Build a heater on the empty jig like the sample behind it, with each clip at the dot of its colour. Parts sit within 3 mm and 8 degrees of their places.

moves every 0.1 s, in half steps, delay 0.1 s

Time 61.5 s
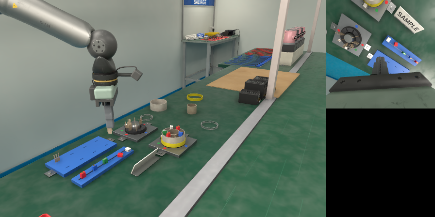C523 R460582413500600500503500400001e375489409

R549502555500538500500
R548502552501536498500
R548500552501536498500
R546502550500536500500
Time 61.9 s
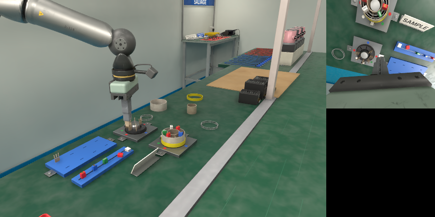C523 R471582425500600500474500403001e383497416

R539514545502536501500
R531526534501536498500
R519530519501528498500
R508530509500518500500
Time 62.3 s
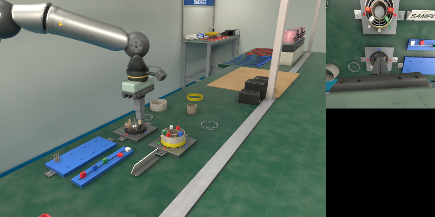C523 R479586434500600500449500414001e391506423

R503518503500510500500
hold
hold
hold
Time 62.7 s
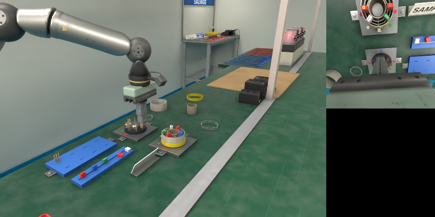C523 R480589434500600500444500417001e393509424

R501506498
R501510496
R499514497
R498512499
R500508500
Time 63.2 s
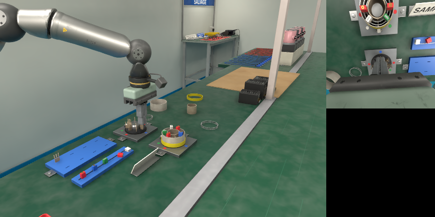C523 R480591434500600500444500417001e393509424

hold
hold
hold
R500500500500500500511
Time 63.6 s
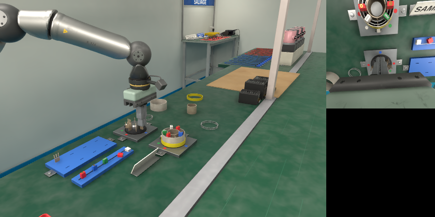C523 R480592434500600500444500417001e393509424

hold
hold
hold
R500494500
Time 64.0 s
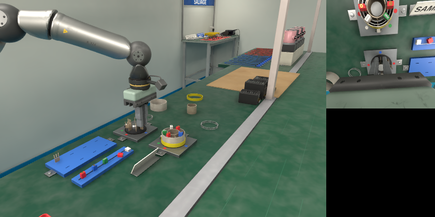C523 R480592434500600500444500417012e393509424

R500480500
R494474494500492500500
R482478485500478500500
R468486476500468500500
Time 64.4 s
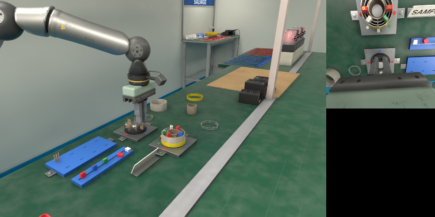C523 R479588433500600500448500415012e392508423

R456492468500464500500
R450498460500462500500
R449500459500462500500
R450500462500462500500
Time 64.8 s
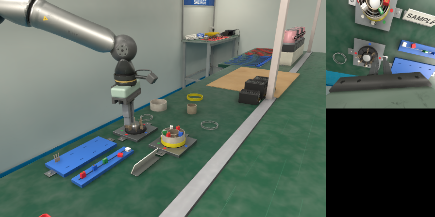C523 R469586425500600500474500404012e385499418

R450500460499462502500
R450500460499462502500
R450500462500462500500
R448500461500462500500
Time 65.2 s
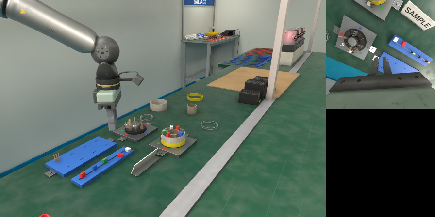C523 R458586417500600500503500400012e377491412

R449500459499464502500
R450500460499464502500
R450500462500462500500
R450500462500462500500
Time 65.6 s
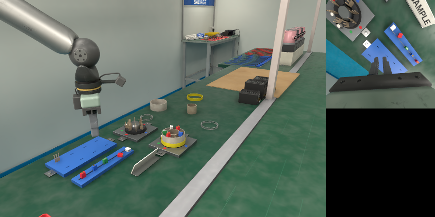C523 R446586408500600500531500405012e368485405

R450500462500462500500
R450502460499464502500
R449500459499464502500
R452502462500462500500
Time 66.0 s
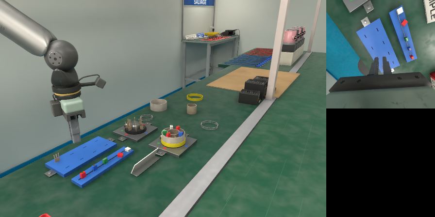C523 R435587399500600500557500418012e359480399

R453504465500464500500
R465510473500466500500
R481518483500470500500
R492518493499480502500
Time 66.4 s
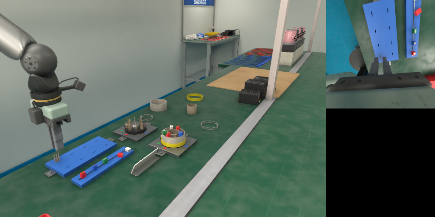C523 R426588393500600501577500437012e352478395

R497510497497490501500
R498502499498498499500
hold
hold
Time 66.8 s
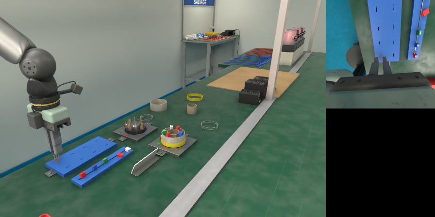C523 R425590392500600500582500442012e352478395

R502514501
R502524501
R502520501
R500508500
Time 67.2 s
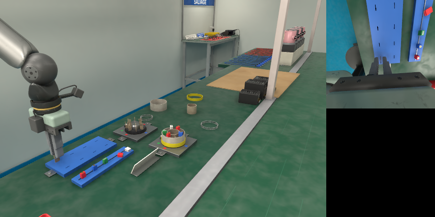C523 R425593392500600500581500442012e354478396

hold
hold
R500500500500500500488
hold
hold
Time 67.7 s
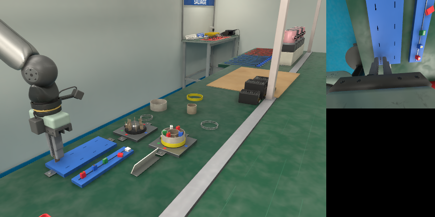C523 R425594392500600500581500442001e355479396

hold
R500490500
R500474500
R508458507500502500500
